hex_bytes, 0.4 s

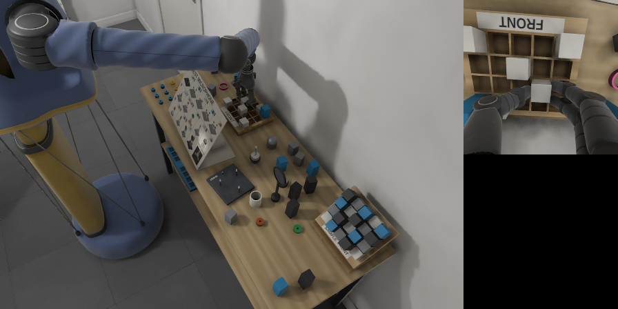R 72 1240 1303, 0 100 1, -49 -1 87, 30, tips 0 -27 176, 15 26 178, -15 26 178. Base. Camera 1296, 0 79 61, 100 0 0

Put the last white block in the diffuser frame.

800800800800800800C998006BA87680090C84D80090B84D800800800
